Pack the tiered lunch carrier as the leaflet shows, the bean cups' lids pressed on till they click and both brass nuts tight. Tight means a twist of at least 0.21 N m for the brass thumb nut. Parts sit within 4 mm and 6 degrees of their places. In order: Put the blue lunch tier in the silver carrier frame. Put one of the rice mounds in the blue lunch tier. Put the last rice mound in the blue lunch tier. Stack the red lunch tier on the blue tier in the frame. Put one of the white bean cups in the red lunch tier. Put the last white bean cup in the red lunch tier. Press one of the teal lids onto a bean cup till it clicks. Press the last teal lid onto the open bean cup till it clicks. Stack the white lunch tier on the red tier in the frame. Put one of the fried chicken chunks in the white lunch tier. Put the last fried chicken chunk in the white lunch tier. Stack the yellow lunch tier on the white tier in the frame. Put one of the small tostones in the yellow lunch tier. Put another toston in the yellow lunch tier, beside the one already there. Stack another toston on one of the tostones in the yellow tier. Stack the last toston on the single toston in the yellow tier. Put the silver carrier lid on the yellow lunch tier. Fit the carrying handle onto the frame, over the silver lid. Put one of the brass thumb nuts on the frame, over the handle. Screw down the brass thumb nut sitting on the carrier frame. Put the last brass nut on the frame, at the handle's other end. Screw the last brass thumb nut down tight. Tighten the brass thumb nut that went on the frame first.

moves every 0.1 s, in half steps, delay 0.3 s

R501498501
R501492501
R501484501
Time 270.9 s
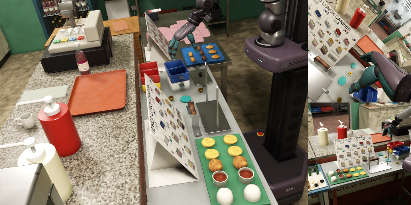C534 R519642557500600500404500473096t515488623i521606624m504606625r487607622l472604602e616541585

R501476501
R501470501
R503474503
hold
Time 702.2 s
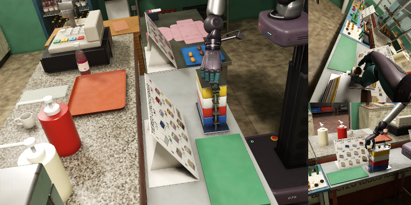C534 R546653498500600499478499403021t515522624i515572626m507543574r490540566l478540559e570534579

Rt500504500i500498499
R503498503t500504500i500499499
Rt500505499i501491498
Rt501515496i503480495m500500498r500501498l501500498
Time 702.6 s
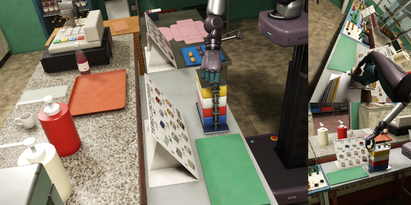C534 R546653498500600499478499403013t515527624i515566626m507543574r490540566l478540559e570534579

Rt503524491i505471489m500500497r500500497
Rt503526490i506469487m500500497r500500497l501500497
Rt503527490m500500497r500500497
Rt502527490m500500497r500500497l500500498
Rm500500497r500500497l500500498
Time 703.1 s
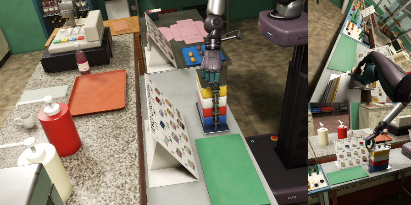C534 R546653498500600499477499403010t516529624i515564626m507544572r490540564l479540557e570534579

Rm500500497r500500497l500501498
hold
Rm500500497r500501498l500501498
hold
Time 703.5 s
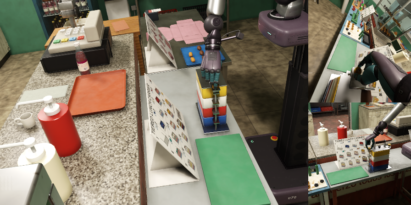C534 R546653498500600499477499403010t516529624i515564626m507544568r490540560l479540554e570534579

Rm500500497r499501498l500501498
R503500503500502500500
R503500503500508500500
R503498503500512500500m500501499r500502499
R503498503500514500500
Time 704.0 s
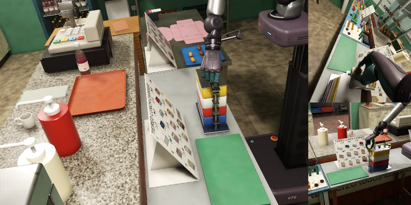C534 R546653498500600499477499403010t516529624i515564626m507544564r490541557l478541552e570534580

R501498504500516500500
R501498504500516500500
R501498504500516500500
R501498504500518500500
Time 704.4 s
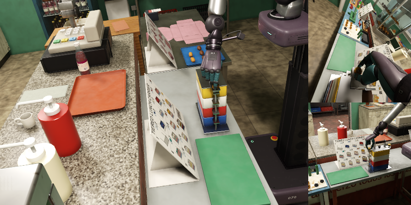C534 R546653498500600499472499404010t514529624i515564626m507545563r490542556l478542551e571533578

R501498504500518500500
R501498504501518501500
R501498504501516501500
R501498504501516501500
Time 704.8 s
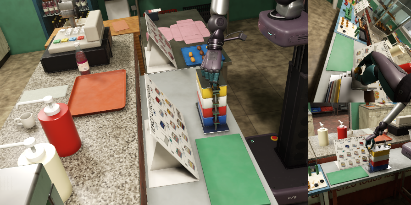C534 R546653498500600499464499407010t513529624i515564626m507545563r490543556l478542551e572532576

R500498506500514500500t508526490
R500498506500510500500
hold
hold
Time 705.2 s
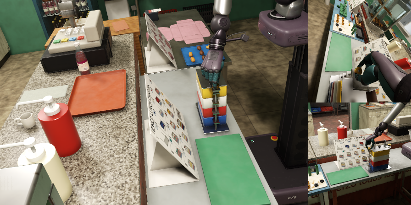C534 R546653498500600500456499410010t511529624i515564626m507545563r490543556l478542551e574530573

hold
R500498503500506500500
R500498503500512500500
R500498503500516500500t509527490
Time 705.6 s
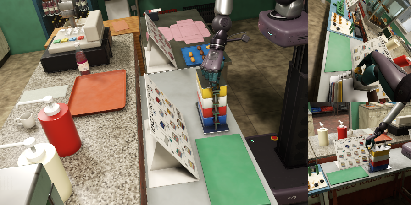C534 R546653498500600499452499412010t512530624i515564626m507545563r490543556l478542551e575530573

R500498503501516501500
R500498503501516501500
R501498504501516501500
R501498504500516500500
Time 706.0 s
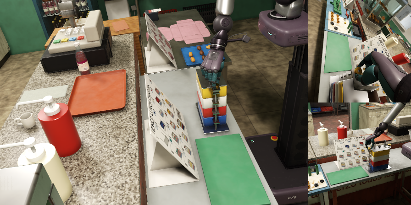C534 R546653498500600499447499415010t511529624i515563626m507545563r490543556l478542551e576529571

R501498504500516500500t510528489i505472488
R503498503500512500500
hold
Rt511527490i503471488
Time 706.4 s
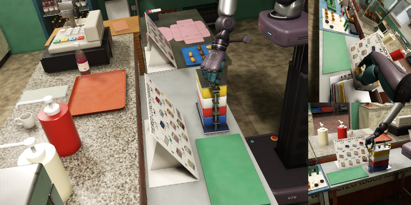C534 R546653498500600500441500419010t511529624i515563626m507545563r490543556l478542551e578528568

hold
hold
Rt506514496i501485495
R503498503t500501500i501500500
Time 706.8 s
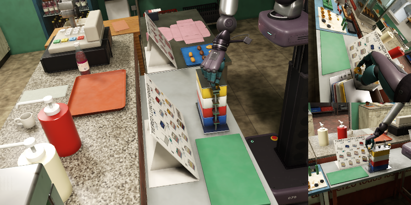C534 R545653498500600500438500422010t512529624i517563626m507545563r490543556l478542551e579527566

Rt500498500i501502500
Rt501496500i501504500
Rt502492500i500508500m500499503r500499502l500499501
Rt503494500i498508499m500499507r500497503l500500503
Rt503497500i498504499m499499508r500498506l500499504
Rm499500506r500499504l501497504
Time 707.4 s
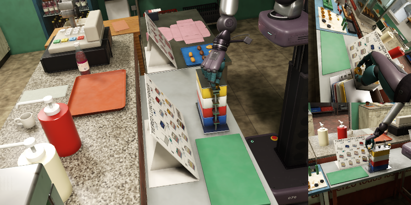C534 R546653498500600500437500422014t511527624i518566626m507545563r490543556l478542551e579527566

R501498501i499499500m499500505r500500503l501498504
R501498501500498500500m500500503r500500502l501499504
R501500501500490500500r500500502
R501500501500478500500m500500501r500500502
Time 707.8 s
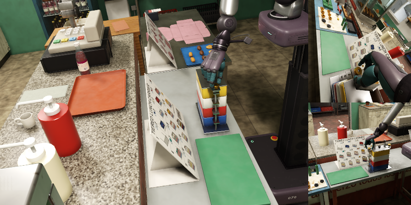C534 R546653498500600500437500422022t514521624i516573625m506543571r490540561l478540555e579527566

R501500504500470500500r500500502
R503498503500464500500r500500502
R503498503499462501500
R501498501499462501500
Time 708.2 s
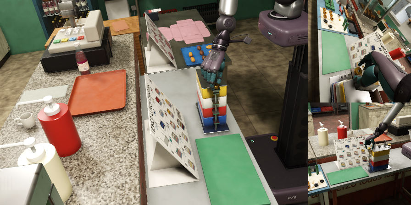C534 R545653498500600500441500419022t514521624i515572625m506543574r490540564l479539559e578527567

R503500503499462499500
R503498503499460499500
R503498503499468499500
R501498504500480500500
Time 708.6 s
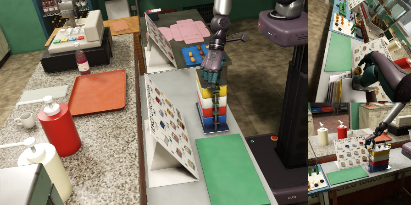C534 R546653498499600500459500409022t514521624i515572625m506543574r490540566l479539559e574531574

R501498501500490500500
hold
hold
hold
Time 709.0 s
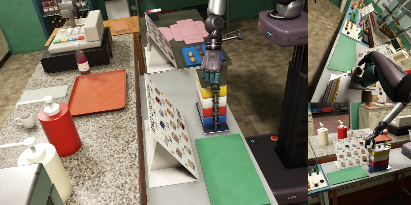C534 R546653498500600500476500403022t514521624i515572625m506543574r490540566l479539559e570534579

Rt501504500i500495500
hold
Ri500495500
Rt500503501i500495500
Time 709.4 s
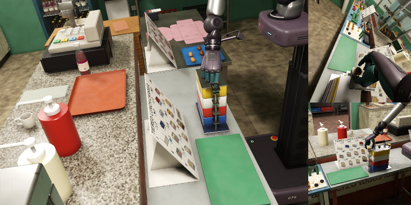C534 R546653498500600500478500402021t514521624i515572625m506543574r490540566l479539559e570534579

Ri500495500
Rt500504500i500495500
Ri500496499
Rt501512497i502489497m500500498r500500498l500500499
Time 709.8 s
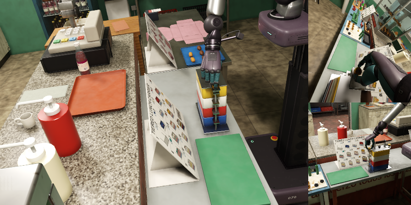C534 R546653498500600500478500403014t515525625i515566626m506543574r490540566l479539559e570534579

Rt502519494i503482493m500500497r500500497l500500497
Rt502522493i503479492m500500497l501500497
Ri503479492m500500497r500500497
Rm500500497r500500497l501501498
Rt501522493m500500497l500500498
Rm500500497r500500497l500500498
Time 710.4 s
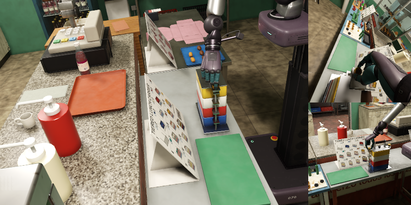C534 R546653498500600500478500403011t516528624i516564625m506543571r490540563l479539557e570534579

Rt500515496i501486496m500500497l500500498
Rt500509498i500491498m500500497r500501497l500501498
Rm500500497l500501498
Ri501490497m500501498
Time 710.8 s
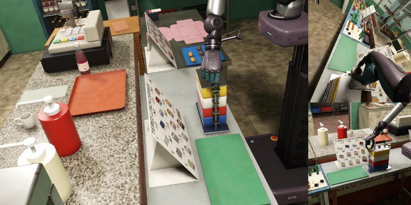C534 R546653498500600500478500403011t515528624i516564625m506543567r490540560l479539554e570534579

Rm500501498r499501499l500501499
Rt501511497m500501499l500501499
Ri502489497r500501499
R500498503t501512497r500501499l500501499
Ri502488497
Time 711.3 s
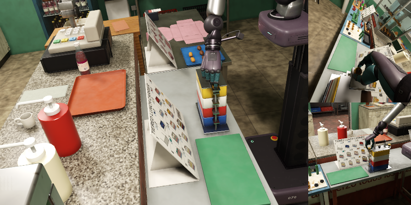C534 R546653498500600500478500403012t516527624i515564625m506545563r490542557l478541551e570534579

Rt500513497r500501499
hold
Ri501487496
Rt500514496
Rt500516496i502485495
R503498503t500518495i503483494
R503498503500504500500t500520494i503481493
R503498503500512500500t501522493i504479493
R503498503500518500500
R501498504499522501500
R503498503499522501500i502479492
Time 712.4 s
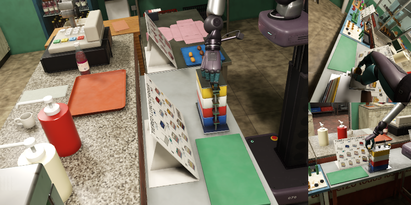C534 R546653498500600500477500403012t515527624i515563625m506545563r490543556l478542551e570534579

R503498503500522500500
R501498501500522500500
R500498503500524500500
R500498503500524500500t504515496i501486495
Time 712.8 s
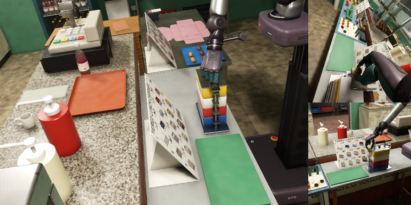C534 R546653498500600499466499406011t514528624i517563626m506545563r490543556l478542551e572533577

R501498504501524501500t504510498i500491498
R501498504501524501500t505511497i500490497
R503498503500524500500t505513496i501488496
R503500503500524500500t506515496i502485495
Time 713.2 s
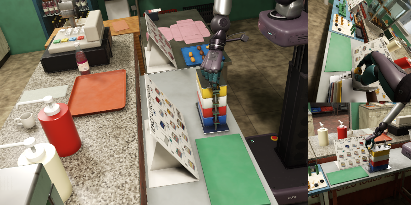C534 R546653498500600499454499411011t513528624i516563625m506545563r490543556l478542551e574530573

R503498503500524500500t506517495i502484494e514490474
R503498503500520500500t506520494i502482493
R503498503500516500500t507522493i502480493
R501498504500512500500t509522493i503481493
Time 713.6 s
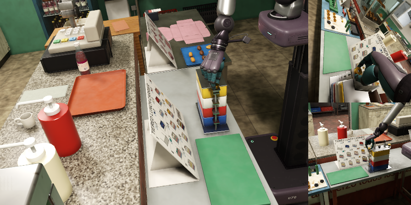C534 R545653498500600499443499418011t513528624i516563625m506545563r490543556l478542551e577528569

R501498504501510501500
R501498504500510500500
R501498504500510500500
R501498504500508500500
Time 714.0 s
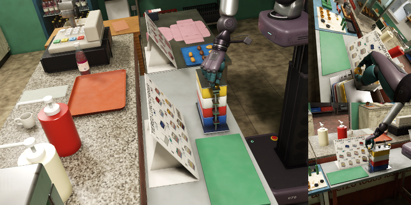C534 R545653498500600499436500423011t511528624i515563625m506545563r490543556l478542551e578527566

hold
Rt511521493
hold
hold
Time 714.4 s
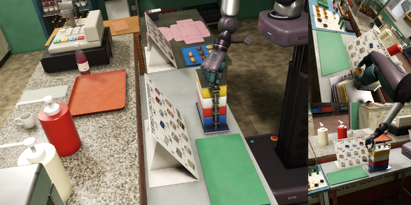C534 R545653498500600500433500426010t511528624i516563625m506545563r490543556l478542551e579527564

R503498503500508500500
R503498503500516500500
R503498503500520500500
R503498503500522500500t511522493
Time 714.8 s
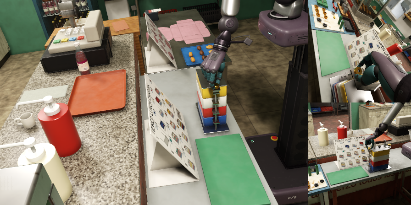C534 R545653498500600500432500426010t512528624i516563625m506545563r490543556l478542551e579526564

hold
hold
hold
Rt512522493
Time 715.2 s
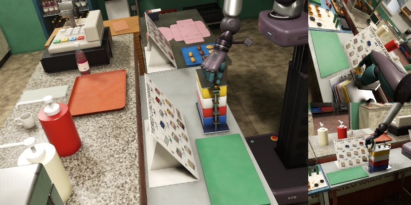C534 R545653498500600500425500433011t512528624i516563625m506545563r490543556l478542551e581526561

hold
hold
R503498503500508500500
R503498503500514500500
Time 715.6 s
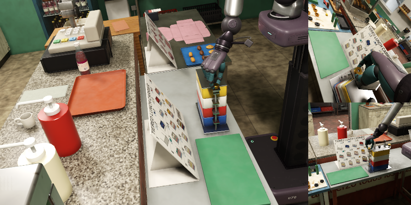C534 R545653498500600500424500435011t512528624i516563625m506545563r490543556l478542551e582525560

R503498503500518500500
R503498503500520500500t512522493
hold
hold
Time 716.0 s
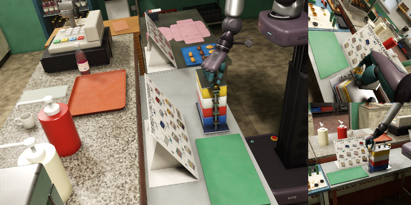C534 R545653498500600500422500438011t513528624i516563625m506545563r490543556l478542551e583525558

hold
hold
hold
Rt507511497i501490497
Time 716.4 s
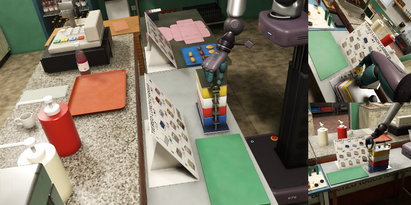C534 R545653498500600500418500443011t513528624i516563625m506545563r490543556l478542551e585524556

R503496503t499500500i500499500
R503498503t500498500i500502500
Rt500496500i500504500
Rt502494500i500506500m500499503r500499502l500499501
R503498503i500507500m500500506r500498506l501497503
Rt501498500i499504500m500500506r500499505l500499504
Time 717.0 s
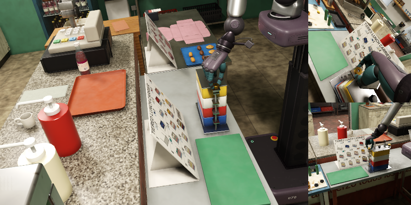C534 R545653498500600500418500443014t513526624i516565626m506545563r490543556l478542551e585524555

Rt501500500i499501500m500500506r500499503l500499503
Rm500499505r500500502l501499505
Rr500500502
Rm500500502r500500502l501500504
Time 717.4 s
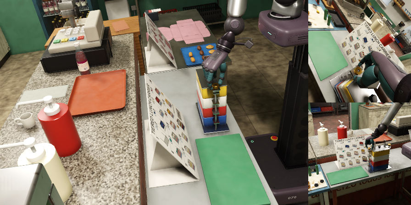C534 R545653498500600500417500444022t514521624i516572625m506544568r490541560l478540553e585524555

Rm500500502r500500502l500500502
R501490501r500500502
R501478501r500500502
R503454503
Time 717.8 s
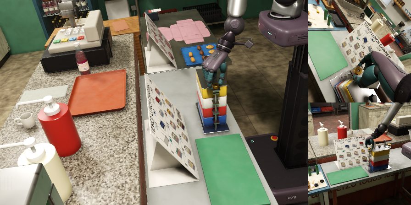C534 R545653498500600500417500444021t515521624i515572626m506543573r490541563l479539559e585524555

R503426503501500501500r500500501
R503414506
R504424507
R502442511
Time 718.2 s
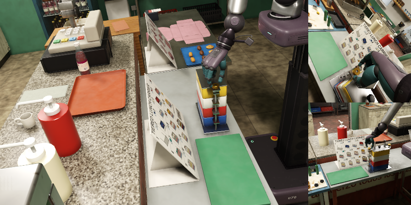C534 R545649498500600500417500444021t515522624i515572626m506543574r490541565l479539559e588522555

R499456514
R499464517e568488468
R500464521499498501500e574490463
R500464554499494501500e552486501
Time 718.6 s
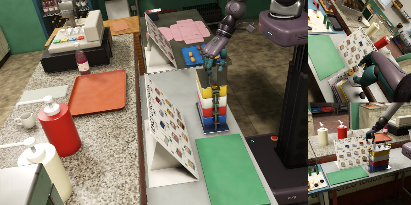C534 R546637499500600501417500444021t515522624i515572626m506543574r490541566l479539559e604515552

R497466589499490501500e530480540
R495478623500488500500
R494490637499486499500
R495498641500486500500
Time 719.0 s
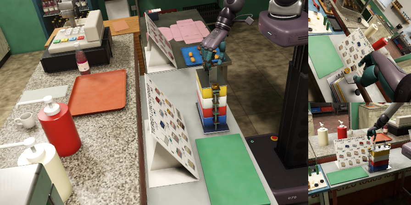C534 R545632504499600500418500442021t515522624i515572626m506543574r490541566l479539559e615512548

R496504639500484500500
R496508639500484500500
R496514636500486500500
R498522617500488500500
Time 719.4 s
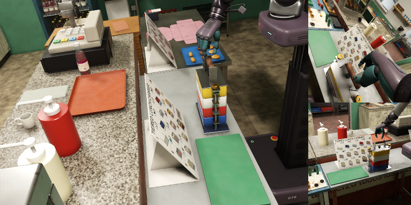C534 R544630525500600500423499436021t515522624i515572626m506543574r490541566l479539559e616509558

R499534592500492500500
R500554557500494500500
R500570530
R502570511e425536471
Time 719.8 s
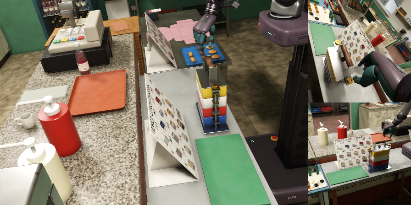C534 R543633545499600500428499431021t515522624i515572626m506543574r490541566l479539559e612509562

R501556504
R503534503
R503516503
hold
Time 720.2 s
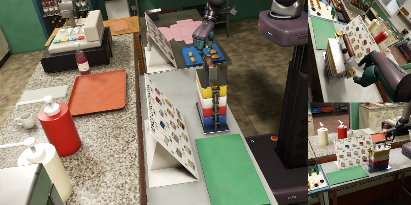C534 R543643550500600499430499429021t515522624i515572626m506543574r490541566l479539559e601514560

hold
hold
R501508501
R503518503
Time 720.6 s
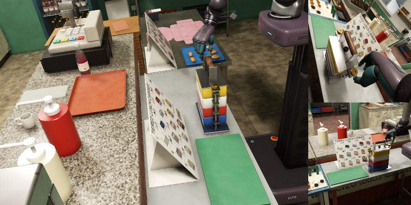C534 R543646551500600500429499429021t515522624i515572626m506543574r490541566l479539559e597516558

R503528503501500499500
R503530503
R503530503
R501524501
hold
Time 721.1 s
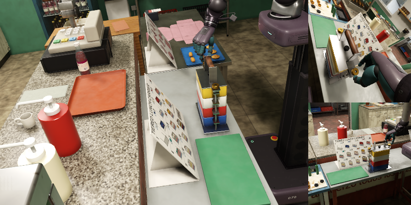C534 R543648551500600500429500429021t515522624i515572626m506543574r490541566l479539559e594518557

R503506500
hold
hold
R503500503
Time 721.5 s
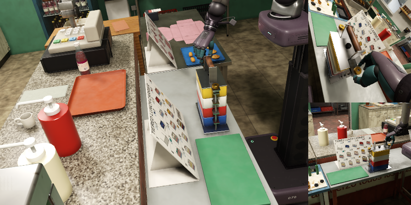C534 R543653551500600500429500429021t515522624i515572626m506543574r490541566l479539559e590521555

hold
Rt500504500i500495500
hold
Rt500504500i500494500
Rt500504500i500494500
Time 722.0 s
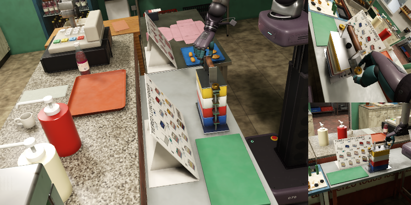C534 R543653551500600500429500429021t515522624i515572626m506543574r490541566l479539559e590521555

Ri500494500
Rt500503500i500499499
Rt499500500i500496499
Rt500505499i501491498m500500499r500500499l500500499
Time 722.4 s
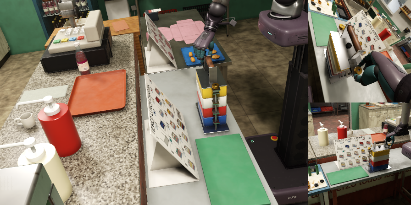C534 R543653551500600500429500429013t515527624i515566626m506543574r490541566l479539559e590521555

Rt501511497i502485496m500500497r500500497l501500497
Rt502514496i503483495
Rm500500497r500500497l501501497
Rt501513497m500500497r500500497l501500497
Ri502483495m500500497l500500498
Rm500500497r500500497l500500498
hold
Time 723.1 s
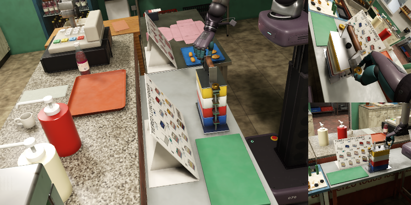C534 R543653551500600500429500429010t516529624i515564626m507543572r490541562l479539556e590521555

Rm500500497r499501497l500501498
hold
Rm500500497l500501498
hold
Rm500501498r500501499l500501499
